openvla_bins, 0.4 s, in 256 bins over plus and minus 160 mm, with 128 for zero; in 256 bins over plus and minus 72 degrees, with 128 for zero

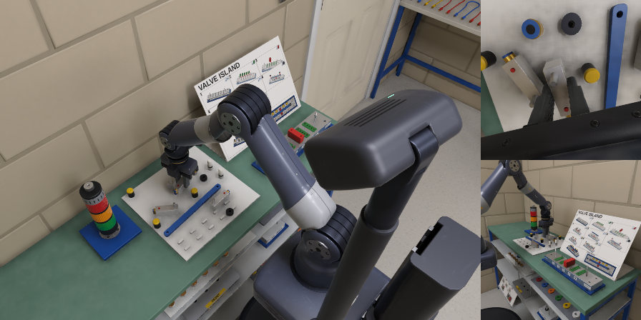R -191 73 1317, 0 65 76, 87 38 -31, 21. Base. Camera 1904, 0 -65 -76

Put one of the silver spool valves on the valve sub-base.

167 81 101 128 116 113 1 128 128 128
